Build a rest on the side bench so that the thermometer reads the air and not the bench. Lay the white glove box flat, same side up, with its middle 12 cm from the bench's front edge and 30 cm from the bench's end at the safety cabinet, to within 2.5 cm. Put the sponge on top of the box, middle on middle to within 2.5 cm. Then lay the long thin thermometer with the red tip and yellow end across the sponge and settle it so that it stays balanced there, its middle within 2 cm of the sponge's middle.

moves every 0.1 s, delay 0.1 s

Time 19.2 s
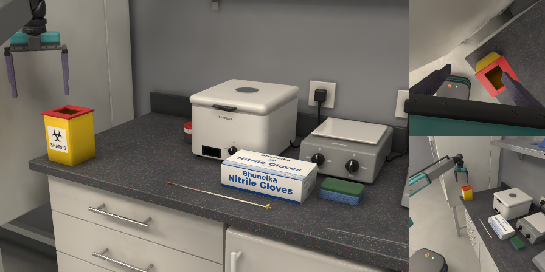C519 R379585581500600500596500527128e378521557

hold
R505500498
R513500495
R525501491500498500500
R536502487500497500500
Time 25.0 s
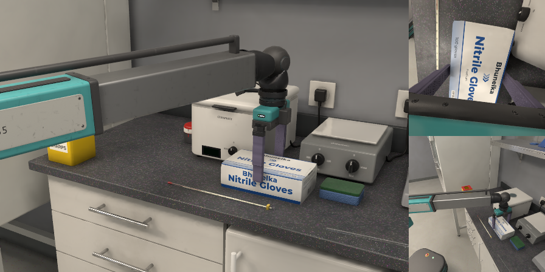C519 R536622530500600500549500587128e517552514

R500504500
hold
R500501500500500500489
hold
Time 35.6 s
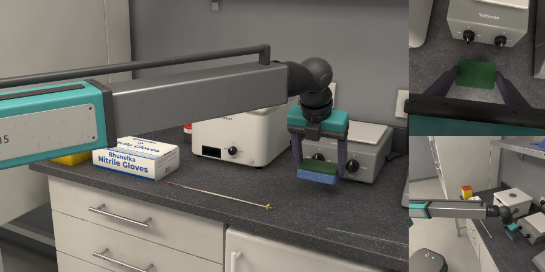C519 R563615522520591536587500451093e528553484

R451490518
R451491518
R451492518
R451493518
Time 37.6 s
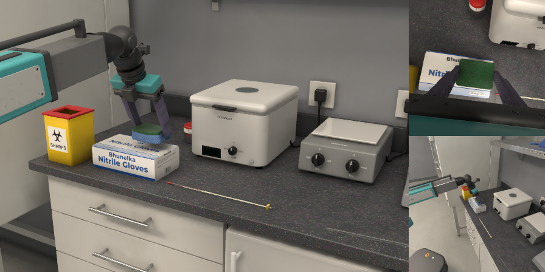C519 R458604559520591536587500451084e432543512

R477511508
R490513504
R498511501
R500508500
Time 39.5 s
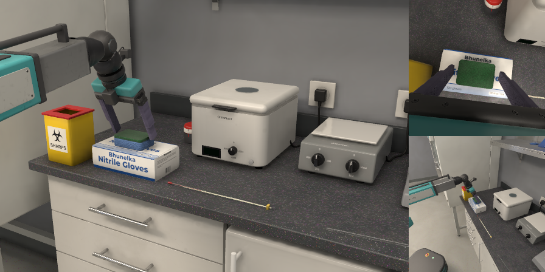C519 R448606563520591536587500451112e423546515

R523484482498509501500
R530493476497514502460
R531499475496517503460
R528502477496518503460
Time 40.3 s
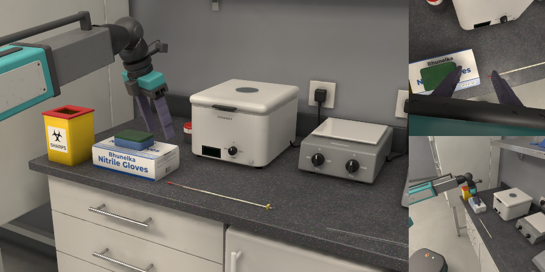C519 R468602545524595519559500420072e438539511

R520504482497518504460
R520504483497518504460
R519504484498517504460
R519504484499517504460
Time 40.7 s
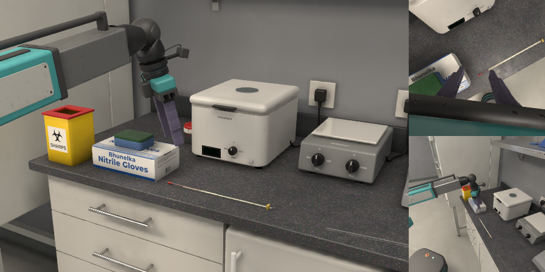C519 R477604538522597509537500407052e447539511

R519504484499518505480
R519504484499518505500
R518505484499517505500
R518505484499517504500
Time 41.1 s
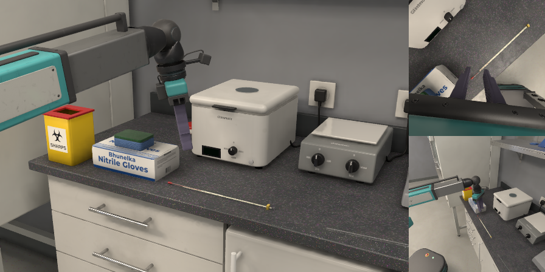C519 R485605531516599502511501401032e457540510

R519506483499517504500
R520507483500518504500
R520509484501518505500
R520511484501517505500
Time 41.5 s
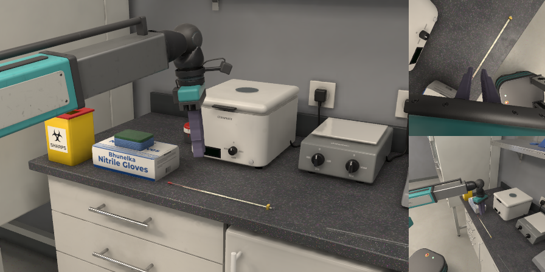C519 R493608524510600499485500401021e468541507

R519516484501517504500
R518521485501517504500
R516527487501516504500
R512530491502514503500
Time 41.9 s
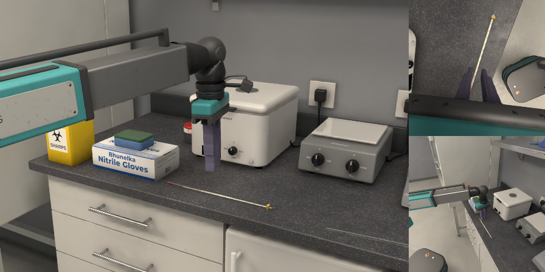C519 R501616517503600499461500408021e480547501

R506526495501509502500
R502519498
R501510500
hold
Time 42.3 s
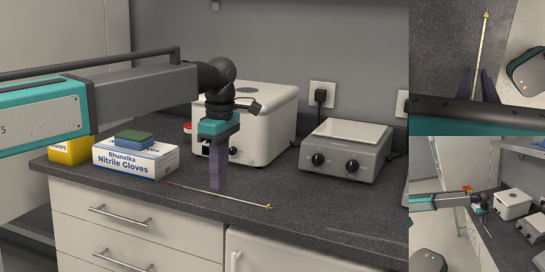C519 R504626515500600500451500413021e485556498

hold
hold
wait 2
R499502500
R499504500500501500500
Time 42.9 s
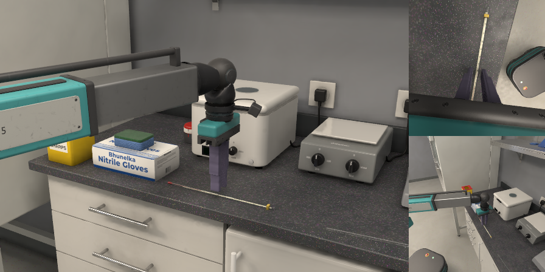C519 R504626515500600500451500413021e485557498

R499505500
R500504500
R500504500
R500505500
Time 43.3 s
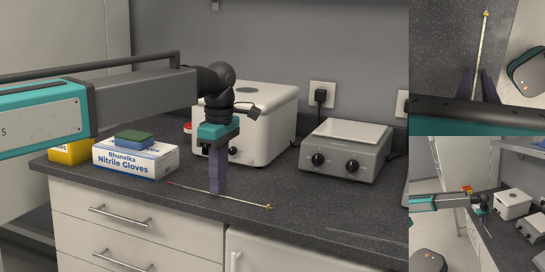C519 R503628515500600500451500413021e485558498

R500505500
R500505500
R500505500
R500504500
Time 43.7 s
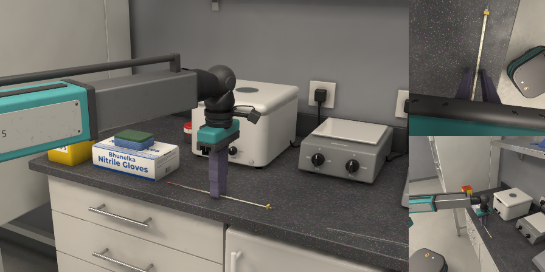C519 R503630515500600500451500413021e485560498

R500502500
R500501500
R500500500500500500488
hold
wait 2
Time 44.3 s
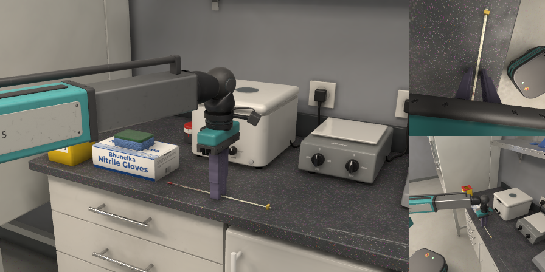C519 R503631515500600500451500413021e485561498

hold
hold
hold
hold
R498493498
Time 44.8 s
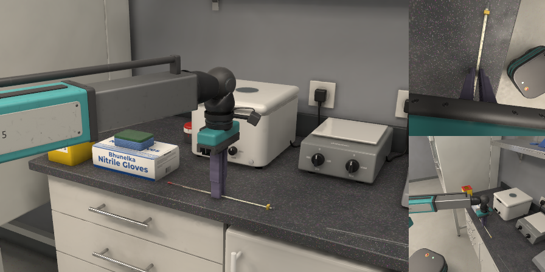C519 R503631515500600500451500413010e485561498

R495484496500499500500
R486475496500495500500
R478471498500490500500
R472472503500485500500
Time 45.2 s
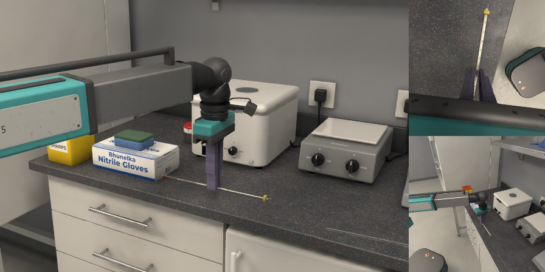C519 R499623514500600500455500411010e483556497

R471476509500482500500
R472481512500481500500
R474484514500482500500
R475486514500482501500
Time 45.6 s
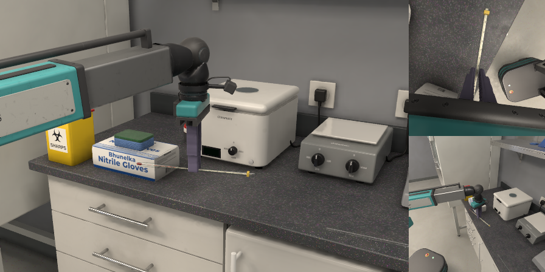C519 R488614517501600500480500402010e471547499

R476488515500481501500
R478490515500481500500
R479490516500482500500
R480491516500482501500
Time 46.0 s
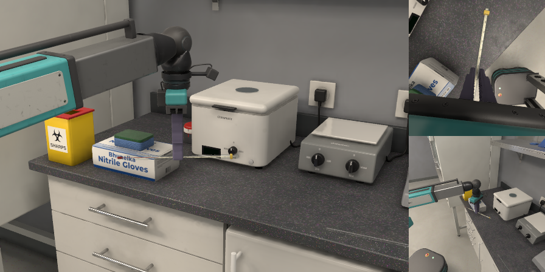C519 R478609524500600500507500400010e463542504

R481491517500482501500
R481492518500482500500
R481493519500481500500
R482493519500481500500
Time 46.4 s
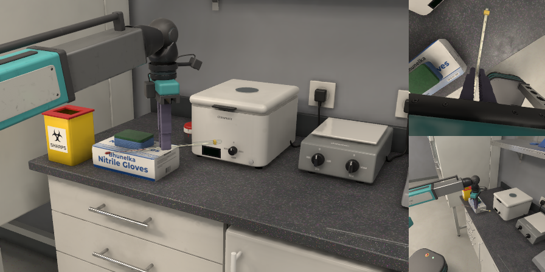C519 R468605532500600500537500407010e454539512

R482493520500482500500
R482494521500482500500
R482495523500482501500
R483495525501481501500
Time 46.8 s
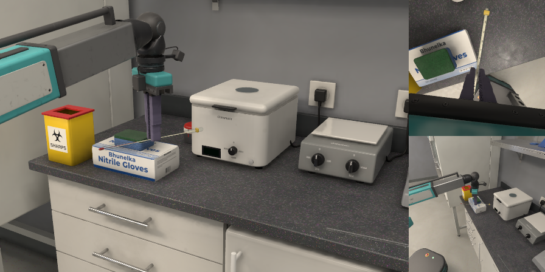C519 R462603540500600500558500418010e449537518

R482495526501481500500
R481496528500482500500
R479498531500482500500
R479501533500484500500
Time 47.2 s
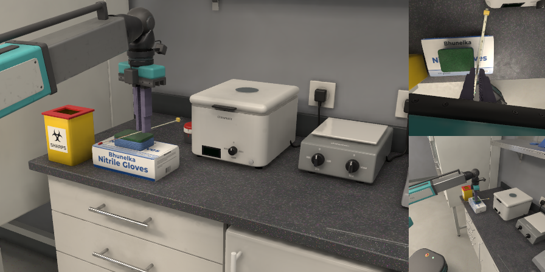C519 R454601551500600500578500437010e443535528

R480504531501487500500
R486509521501492500500
R493512510
R498511503
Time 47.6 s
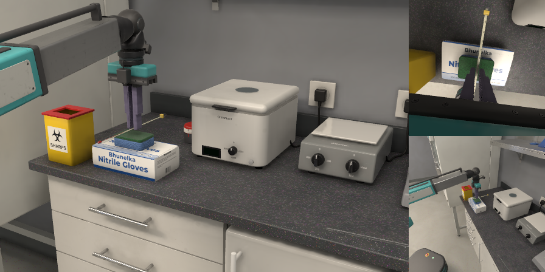C519 R447604562500600500587500451010e437536539

R499508501
R500505500
hold
hold
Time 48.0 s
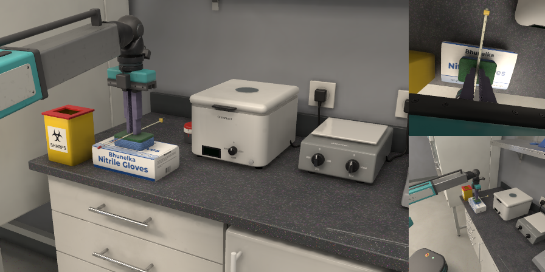C519 R447607563500600501587500451010e436540540

hold
R500500500499500500522
hold
hold
hold
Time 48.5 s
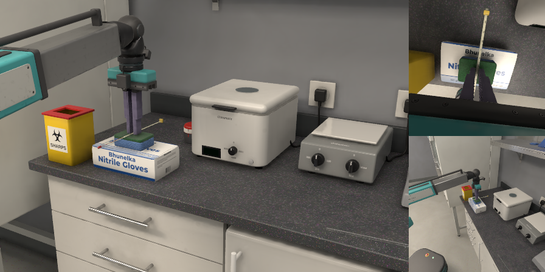C519 R447607563500600500587500451010e436540540

hold
hold
R500497500
R500491500
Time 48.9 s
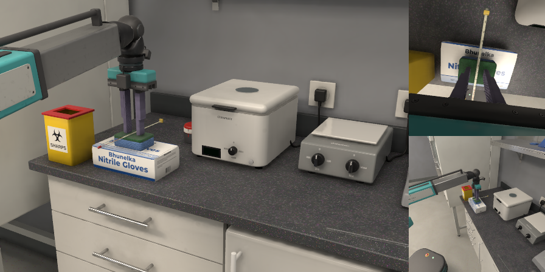C519 R447607562500600500587500451032e436540540

R500483500
R500476500
R500471500
R500469500
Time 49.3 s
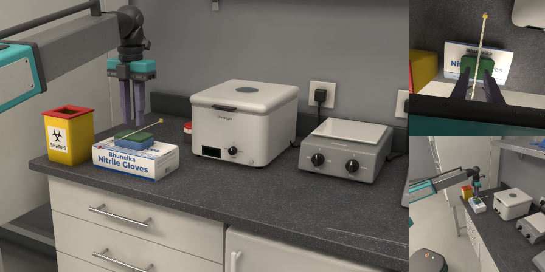C519 R447599562500600500587500451032e436534540

R500473500
R500480500
R500488500
hold
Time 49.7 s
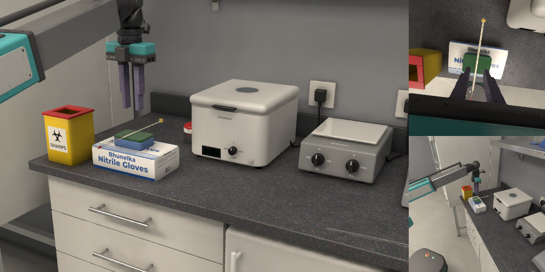C519 R447588562500600500587500451032e437524540

hold
hold
hold
hold
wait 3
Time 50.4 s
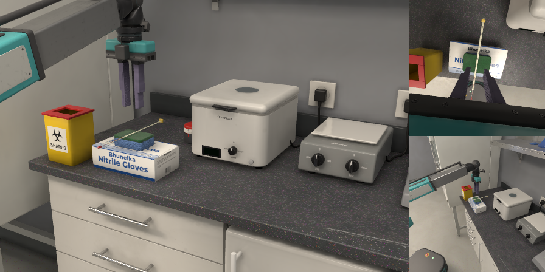C519 R447588562500600500587500451032e437523540

hold
hold
hold
hold
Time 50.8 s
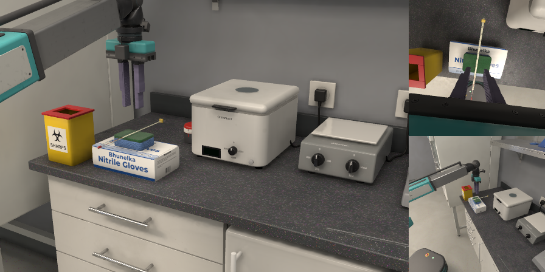C519 R447588562500600500587500451032e437523540

hold
hold
hold
hold
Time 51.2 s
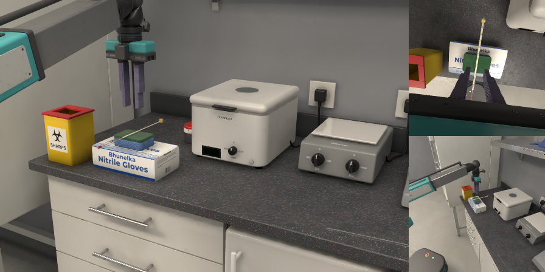C519 R447588562500600500587500451032e437523540

done
